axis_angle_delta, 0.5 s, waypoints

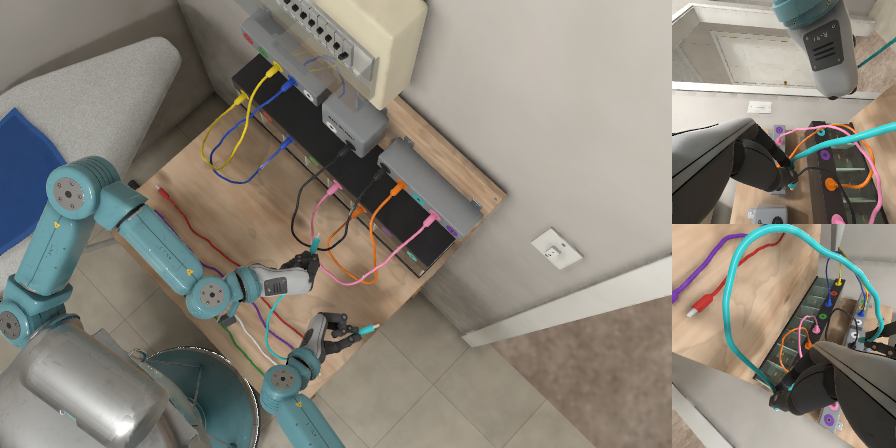R 516 -205 154, 64 -54 -55, 54 82 -19, 0, tips 15 38 125, 17 53 126, 6 44 67. L 550 -50 257, 71 20 -67, -50 82 -29, 0, tips 15 -38 125, 17 -54 126, 7 -45 63. Base. Camera 419 -250 1486, 17 17 -97, 71 -71 0

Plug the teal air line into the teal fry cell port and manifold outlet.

right position: 4.4 3.3 -2.1; rotation: -0.19 0.17 0.97 18.9; gripper: 0.1; thumb: 0.1 1.1 -0.3; index: 0.1 -0.9 -0.3; middle: 0.0 0.0 -0.1
left position: 6.1 -6.4 2.4; rotation: -0.27 -0.17 -0.95 19.4; thumb: 0.3 -2.4 -1.0; index: 0.4 2.5 -1.1; middle: 0.0 0.0 0.0
base: 0.0 0.0 0.0
